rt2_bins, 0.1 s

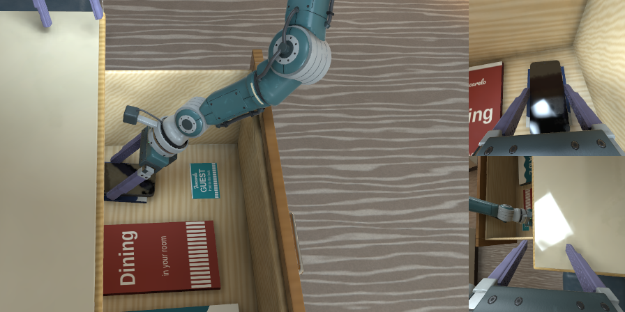R 340 -45 316, 7 42 -91, 59 -75 -30, 80. L 377 83 21, 40 -47 -79, -77 -64 0, 72. Camera 986 738 1208, -53 -34 -78, -63 77 9

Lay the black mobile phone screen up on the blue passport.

0 128 128 128 128 128 128 0 128 128 128 128 128 129 0
